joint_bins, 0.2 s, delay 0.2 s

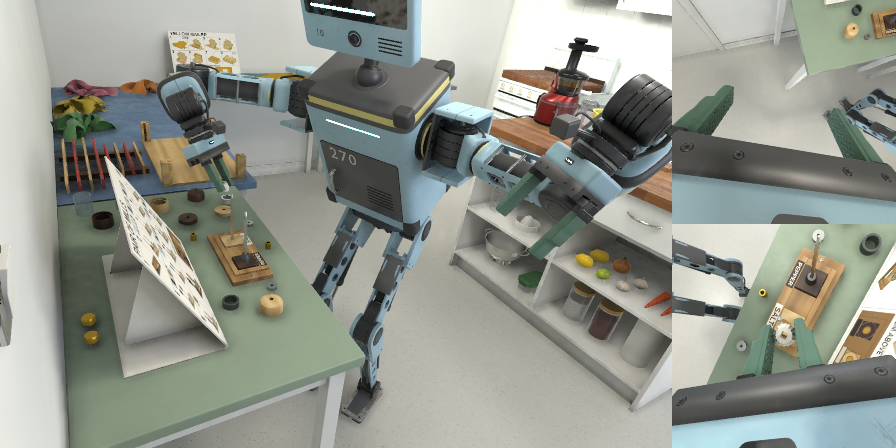R joints 121 57 -90 112 -62 74 -53, 441 -182 186, -14 48 -86, 97 25 -2, 24. L joints 116 67 -40 69 96 -115 -40, 497 526 390, 33 -39 -86, -76 -65 0, 110. Torso joints 405. Base. Camera 1127 622 678, -73 -48 -49, -60 80 11

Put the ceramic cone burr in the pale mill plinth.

128 126 128 132 126 124 135 0 128 128 128 128 128 128 128 255 128 128 128 128
